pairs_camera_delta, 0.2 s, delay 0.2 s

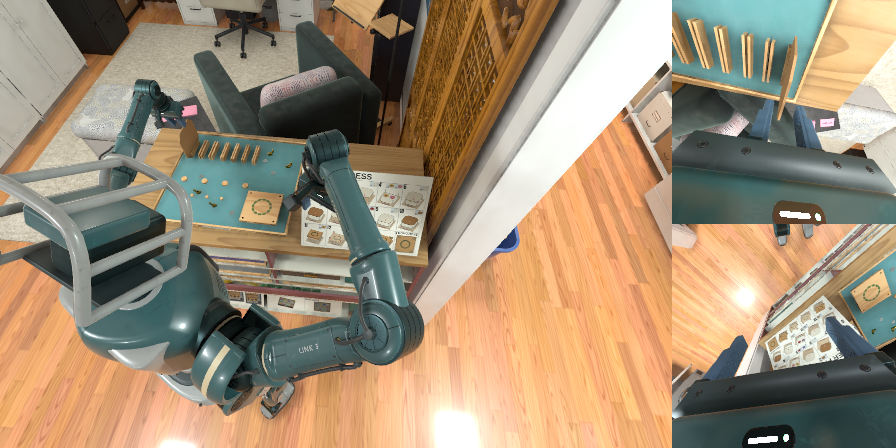R -18 -16 748, -1 52 85, -82 -49 29, 110. L -612 -392 1305, 3 24 97, -99 -12 6, 29. Base. Camera 1952, 1 -52 -85

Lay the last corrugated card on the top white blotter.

L: position x=+1 y=+8 z=+34 rotation rx=+0.6 ry=-0.3 rz=+0.2 | base forward=+0 left=+0 turn_left=+0.0
